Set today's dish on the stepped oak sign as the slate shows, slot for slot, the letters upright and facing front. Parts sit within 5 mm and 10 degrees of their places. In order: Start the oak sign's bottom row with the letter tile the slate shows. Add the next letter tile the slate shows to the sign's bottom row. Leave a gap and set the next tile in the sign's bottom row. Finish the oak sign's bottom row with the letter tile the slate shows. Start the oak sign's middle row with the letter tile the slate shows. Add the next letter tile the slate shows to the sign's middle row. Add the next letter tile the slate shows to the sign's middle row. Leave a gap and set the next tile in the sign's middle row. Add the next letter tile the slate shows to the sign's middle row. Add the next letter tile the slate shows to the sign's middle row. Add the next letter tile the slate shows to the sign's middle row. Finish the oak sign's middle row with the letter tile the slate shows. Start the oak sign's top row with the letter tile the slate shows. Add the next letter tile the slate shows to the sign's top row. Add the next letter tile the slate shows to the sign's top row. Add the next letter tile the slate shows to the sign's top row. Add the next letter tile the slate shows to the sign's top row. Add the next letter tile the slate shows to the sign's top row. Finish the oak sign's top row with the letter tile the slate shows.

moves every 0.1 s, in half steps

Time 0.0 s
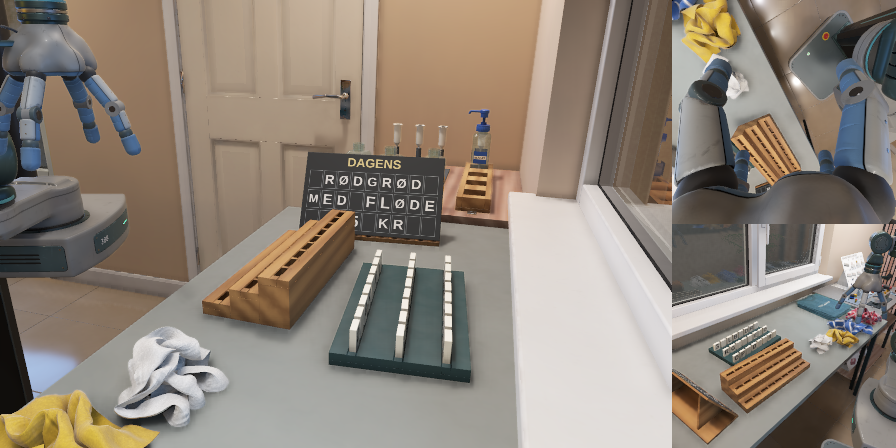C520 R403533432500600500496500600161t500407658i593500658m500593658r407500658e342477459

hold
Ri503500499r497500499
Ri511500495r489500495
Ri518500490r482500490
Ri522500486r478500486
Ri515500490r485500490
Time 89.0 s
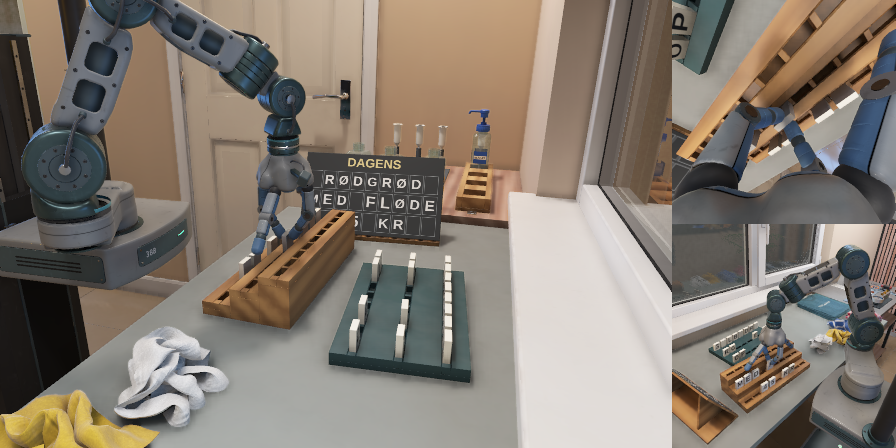C520 R475586489501600505405499532006t500488658i626500636m500513659r374500636e420482458

R502508509489500502500
R501504504494500501500
R502502502496500501500
hold
R500500500
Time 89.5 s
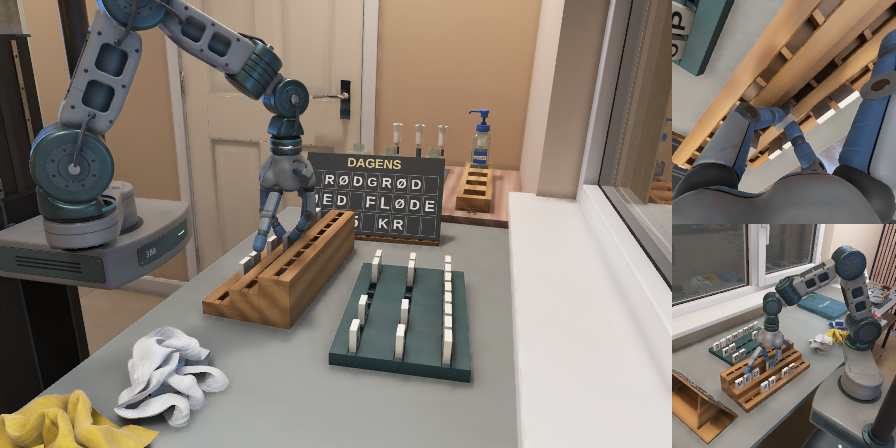C520 R476587490500600500405500532006t500488658i626500636m500512659r374500636e422483461

Rt500501500m500499499
R498500500t500501500m500500499
R498500500t500499500m500501500
R498492500t500497500m500502500
R498484500500502500500t500495500m500504500
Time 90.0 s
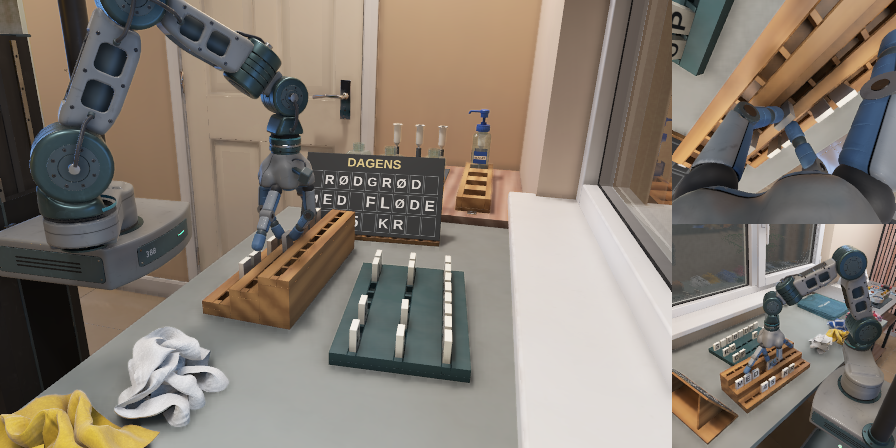C520 R475586490500600500405500532011t500485658i626500636m500515659r374500636e422482461

R504474499500516500500t500494499i499500501m500506499r501500501
R513472496500532500500t500497499i498500502m500504499
R524474490500548500500m500501499r502500502
R536480484500560500500
R548486481500570500500
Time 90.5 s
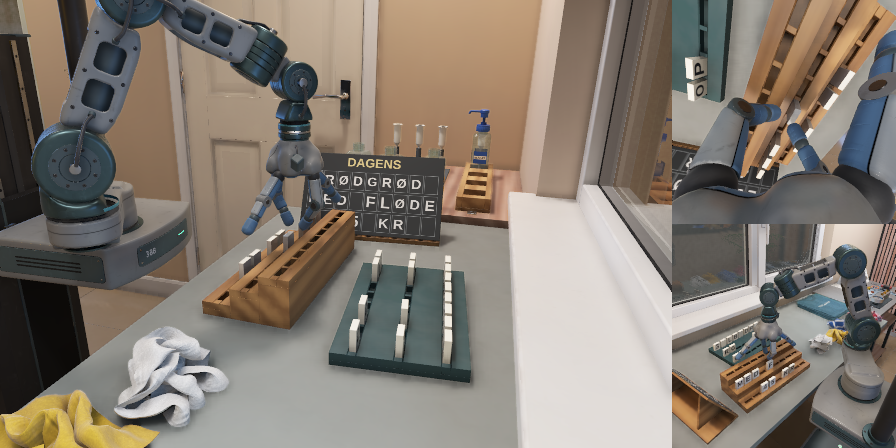C520 R481579487500600500425500567019t500481657i625500637m500519658r376500638e422482459

R557492478500576500500
R566496476500580500500
R571500471500582500500
R577506468500582500500
R581508469500582500500e559532499
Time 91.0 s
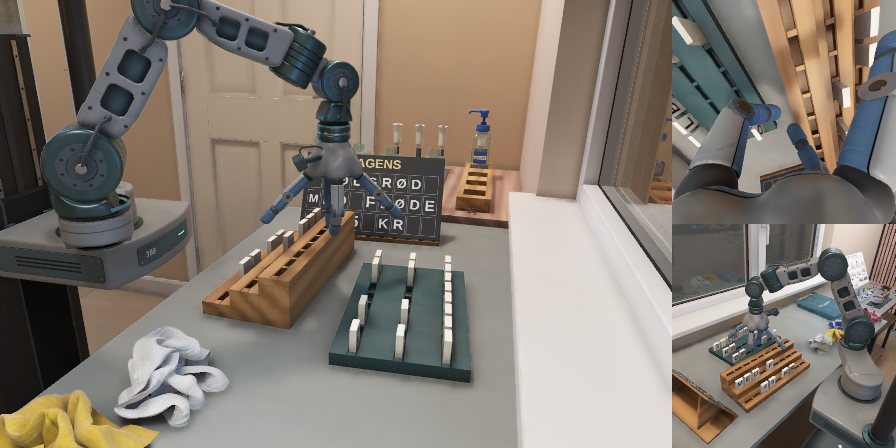C520 R500579480499600500491500600019t500481657i624500638m500519658r376500638e435486460

R586510467500582498500
R586514466500582498500
R588516468500582500500
R588518468500582500500
R584518467498582498500
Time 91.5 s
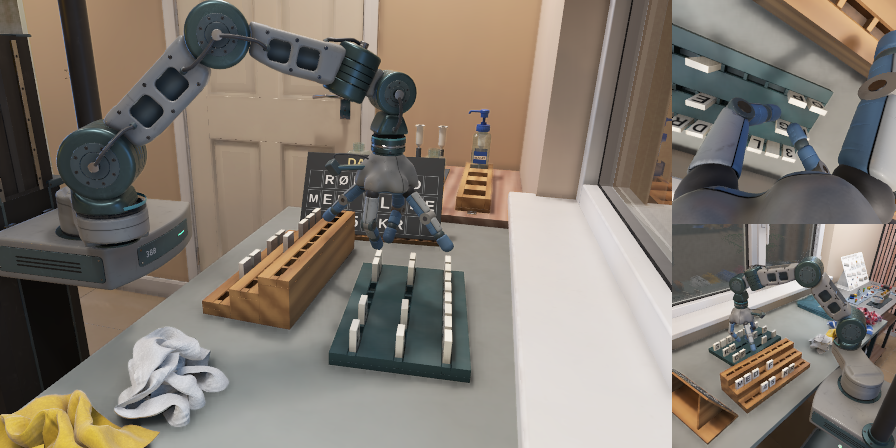C520 R521582473499600501557500582019t500481657i624500638m500519658r376500638e454496460

R582518467498582498500
R579518470500582498500
R572518473500580498500
R564518476498576498500e552546504
R557516478498572500500
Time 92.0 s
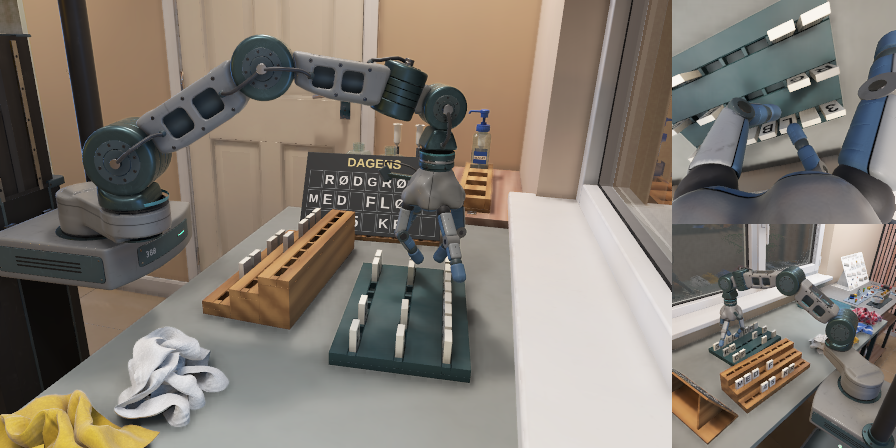C520 R543588464499600500599501515019t500481657i624500638m500519658r376500638e471507461

R548516481500562498500
R538514485500550498500
R522510490500532498500
R513506496498518498500
hold
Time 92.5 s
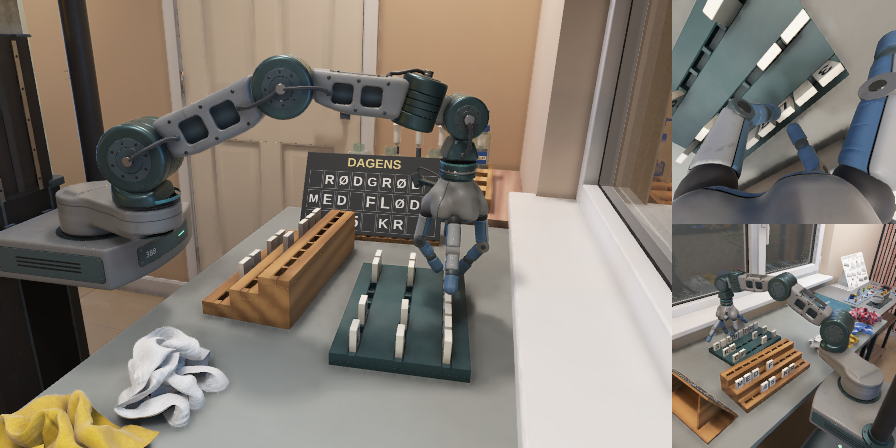C520 R550591461500600500598500481019t500481657i624500638m500519658r376500638e479515462

R502500500500502500500
R500500500
hold
R500502500
R500510500
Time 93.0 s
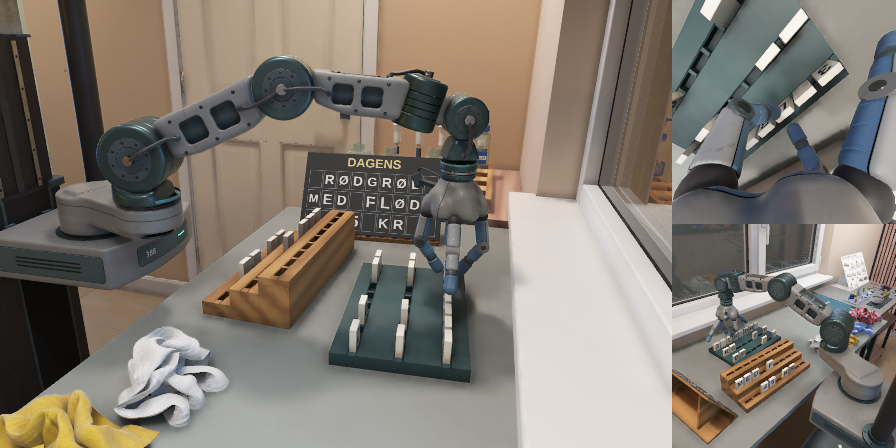C520 R550591461500600500598500480019t500481657i624500638m500519658r376500638e479515462

R500520502498498500500
R498524502
R500522502
R500514500
hold
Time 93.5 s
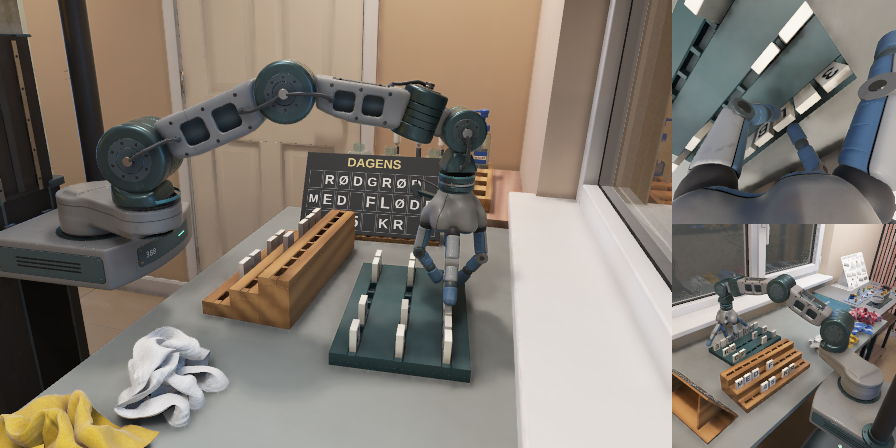C520 R550596462500600500598500481019t500481657i624500638m500519658r376500638e479516462

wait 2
Rt500507500i502500498m500494500r498500498
hold
Rm500494500
hold
Rt500503500m500494499
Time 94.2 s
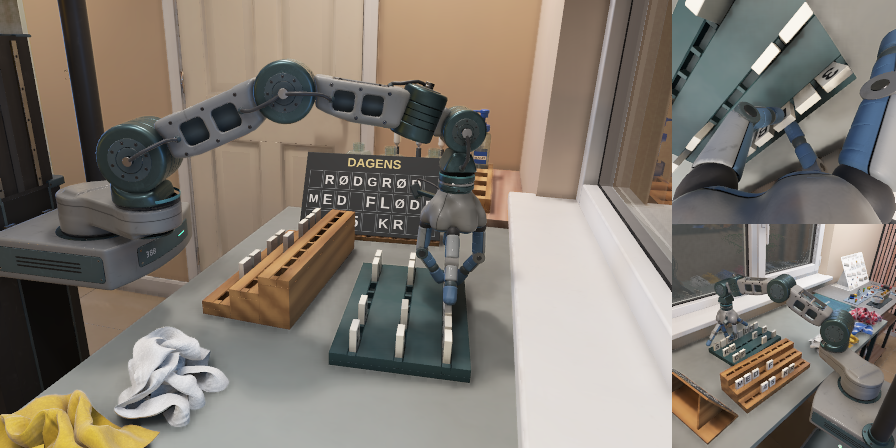C520 R550596462500600500598500481008t500487658i626500636m500514659r374500636e479516462

Rt500504500m500492498
Rt500505499m500490497
Rt500506498m500489495
Rt500506496m500491495
Rt500507494m500494496
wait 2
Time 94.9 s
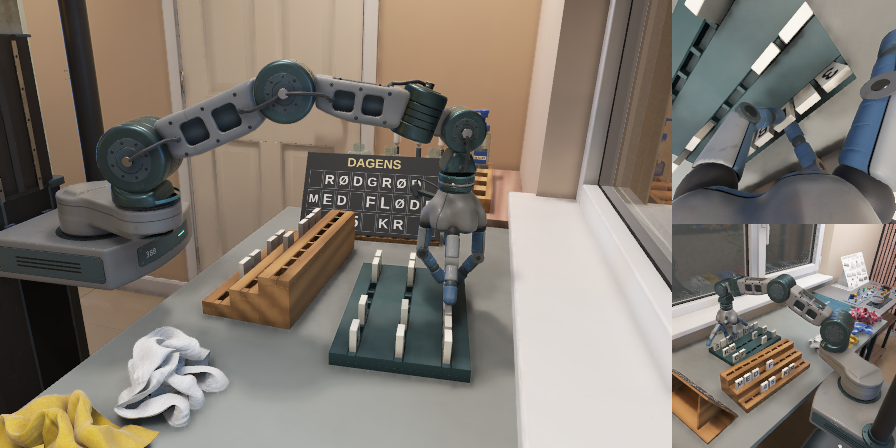C520 R550596462500600500598500481006t500488657i626500636m500514659r374500636e479516462

R500490500
R500480500
R500470500
R496466501
R475464505
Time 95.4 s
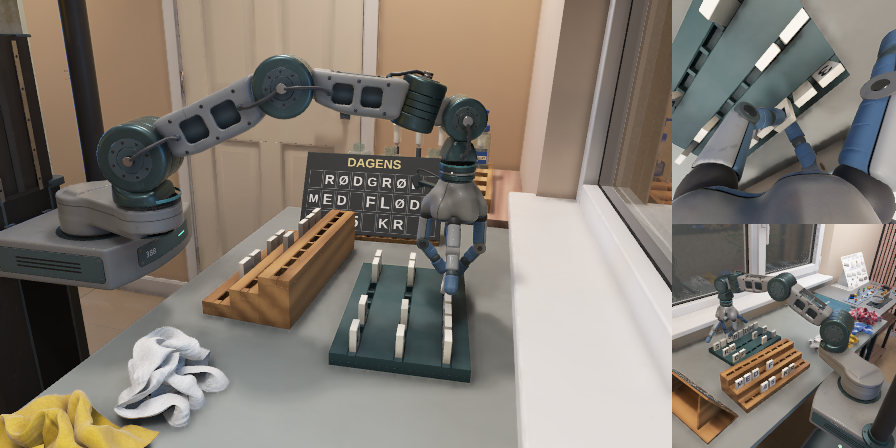C520 R550590462500600500598500481006t500489656i626500636m500514659r374500636e478514463

R451464511502502500500
R433462512
R426464514502502500500e432444485
R419466517502502500500e426448484
R413466516504502501500
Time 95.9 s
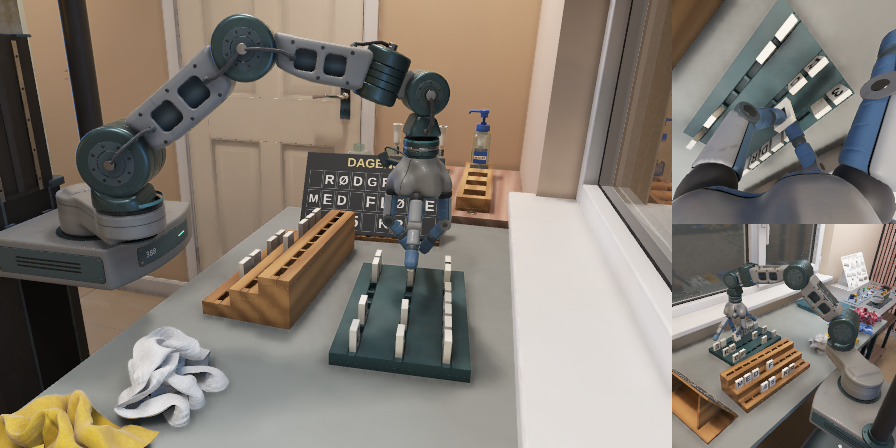C520 R533581465501600501598499479006t500489656i626500636m500514659r374500636e462499459

R409468517504502501500
R407472519504504501500
R407474519504504501500
R407476519504504501500
R407480519506504501500
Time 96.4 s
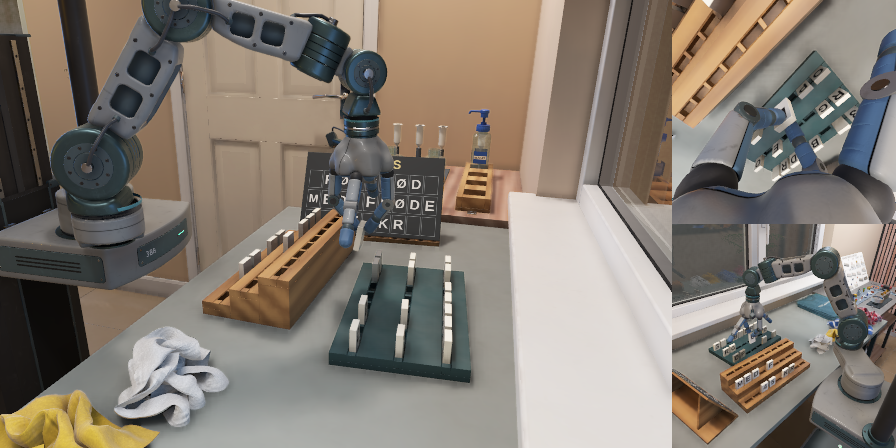C520 R508574470503600503597498476006t500489656i626500636m500514659r374500636e439485456

R407484517
R411488518504502501500
R417492519504504501500
R424498516506504503500
R430506515506504503500
